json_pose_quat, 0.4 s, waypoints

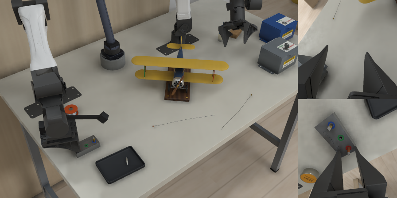R 325 -351 836, 0 0 -100, 91 -41 0, 30. L 307 360 909, 58 -45 -68, -81 -41 -42, 75. Camera 1027 -638 1665, -58 47 -66, 63 78 0
{"right": {"position": [0.325, -0.351, 0.836], "rotation": [0.001, -0.840, -0.543, 0.001], "gripper": 0.030}, "left": {"position": [0.307, 0.360, 0.909], "rotation": [0.010, 0.737, -0.543, 0.402], "gripper": 0.075}}

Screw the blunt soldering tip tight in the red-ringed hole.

{"right": {"position": [0.335, -0.353, 0.893], "rotation": [-0.066, -0.825, -0.558, -0.058]}}
